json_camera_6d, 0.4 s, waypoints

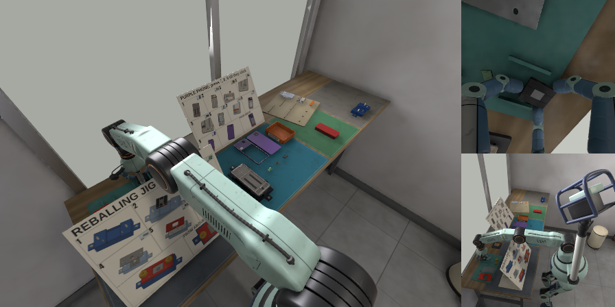R -377 105 885, 0 69 73, -56 -60 57, 50, tips 0 -33 134, 28 16 133, -29 16 134. Base. Camera 720, 0 -69 -72
{"arm": {"position": [-0.377, 0.105, 0.885], "rotation": [-0.831, 0.406, -0.381, -0.557, -0.601, 0.573], "gripper": 0.050, "thumb": [0.000, -0.033, 0.134], "index": [0.028, 0.016, 0.133], "middle": [-0.029, 0.016, 0.134]}, "base": [0.000, 0.000, 0.000]}

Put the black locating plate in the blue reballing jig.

{"arm": {"position": [-0.377, 0.107, 0.887], "rotation": [-0.833, 0.404, -0.378, -0.553, -0.604, 0.574], "gripper": 0.029, "thumb": [0.000, -0.029, 0.133], "index": [0.021, 0.012, 0.130], "middle": [-0.021, 0.012, 0.131]}, "base": [0.000, 0.000, 0.000]}
